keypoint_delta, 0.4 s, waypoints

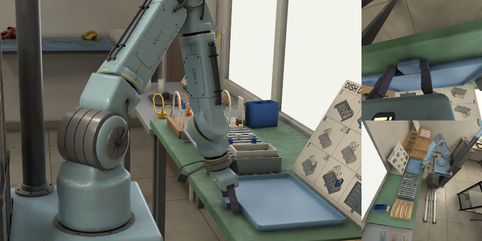R 127 552 1392, 28 96 6, -23 0 97, 58. Base. Camera 538, 1 25 97, 100 -2 0

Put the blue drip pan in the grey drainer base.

R500500499490500539509500461 B500500500
